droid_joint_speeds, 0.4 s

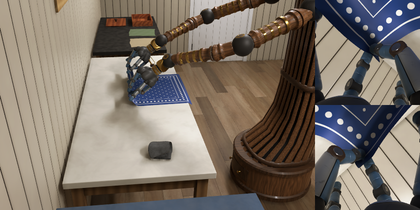R joints 30 68 -93 60 24 -38 62, 1054 -234 896, 81 -2 -59, 59 -1 81, 0, tips 0 -20 178, 115 0 177, 0 -2 178, -115 0 177. L joints 22 73 -101 56 28 -36 71, 1062 153 896, 81 -2 -59, -59 2 -81, 0, tips 0 20 179, 115 0 177, 0 2 178, -128 0 171. Torso joints 366. Base. Camera 1116 1835 1689, -11 -87 -47, -99 13 0

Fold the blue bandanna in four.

[0.45, 0.02, -0.06, 0.91, -0.10, -0.50, 0.12, 1.00, 0.000, 0.000, 0.000, 0.000, 0.000, 0.000, 0.000, 0.000, 0.000, 0.000, 0.000, 0.000, 0.43, 0.11, -0.06, 0.98, -0.15, -0.53, 0.25, 1.00, 0.000, 0.000, 0.000, 0.000, 0.000, 0.000, 0.000, 0.000, 0.000, 0.000, 0.000, 0.000, 0.001, 0.000, 0.000, 0.000]
